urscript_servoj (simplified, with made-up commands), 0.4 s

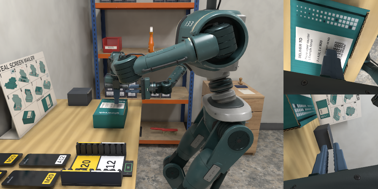R joints -9 57 -52 126 -72 -62 18, 385 -237 883, 100 0 -5, 5 0 100, 12. L joints 71 -2 -87 79 67 -89 -11, 427 -89 866, 6 1 -100, -100 1 -6, 0. Torso joints 406. Base. Camera 275 1017 1252, 3 -95 -30, -100 -3 0
right: servoj([-0.1515, 0.9911, -0.9083, 2.1930, -1.2541, -1.0741, 0.3103])
right: rq_move(227)
left: servoj([1.2418, -0.0263, -1.5198, 1.3732, 1.1768, -1.5597, -0.1853])
left: rq_move(255)
set_torso([0.406])
set_base([0.000, 0.000, 0.0000])

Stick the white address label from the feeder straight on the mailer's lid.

right: servoj([-0.1496, 1.0938, -0.8635, 2.1880, -1.2153, -1.0464, 0.4008])
left: servoj([1.2124, -0.0181, -1.5419, 1.4173, 1.1530, -1.5507, -0.1432])
set_base([0.000, 0.000, -0.0001])
